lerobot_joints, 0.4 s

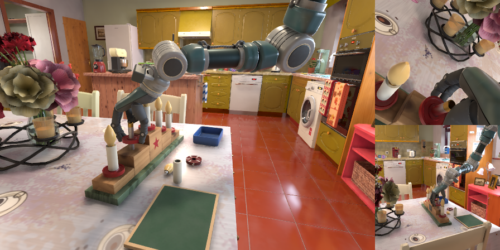R joints 8 25 -27 91 1 -58 44, 520 -183 108, 0 0 -100, 98 -20 0, 43, tips 15 17 124, 24 74 125, 6 75 125, -10 43 56, -22 42 51. Torso joints 915. Base. Camera 314 284 297, 12 -95 -30, -99 -13 2
{"j1.pos": 7.8, "j2.pos": 25.3, "j3.pos": -27.3, "j4.pos": 91.2, "j5.pos": 1.2, "j6.pos": -58.0, "j7.pos": 44.3, "grip.pos": 44, "thumb_x.pos": 14.9, "thumb_y.pos": 17.0, "thumb_z.pos": 124.3, "index_x.pos": 24.4, "index_y.pos": 74.2, "index_z.pos": 125.3, "middle_x.pos": 5.9, "middle_y.pos": 75.0, "middle_z.pos": 125.3, "ring_x.pos": -10.1, "ring_y.pos": 43.2, "ring_z.pos": 55.9, "little_x.pos": -21.8, "little_y.pos": 41.5, "little_z.pos": 51.1, "t1.pos": 914.8, "forward.pos": 0.0, "left.pos": 0.0, "turn_left.pos": 0.0}

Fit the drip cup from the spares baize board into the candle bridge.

{"j1.pos": 7.6, "j2.pos": 24.1, "j3.pos": -27.6, "j4.pos": 87.6, "j5.pos": -0.3, "j6.pos": -54.7, "j7.pos": 44.9, "grip.pos": 29, "thumb_x.pos": 16.1, "thumb_y.pos": 31.9, "thumb_z.pos": 122.1, "index_x.pos": 22.7, "index_y.pos": 67.1, "index_z.pos": 124.1, "middle_x.pos": 6.4, "middle_y.pos": 68.0, "middle_z.pos": 123.1, "ring_x.pos": -10.4, "ring_y.pos": 42.7, "ring_z.pos": 56.0, "little_x.pos": -21.1, "little_y.pos": 40.6, "little_z.pos": 51.9, "t1.pos": 914.8, "forward.pos": 0.1, "left.pos": 0.0, "turn_left.pos": 0.0}
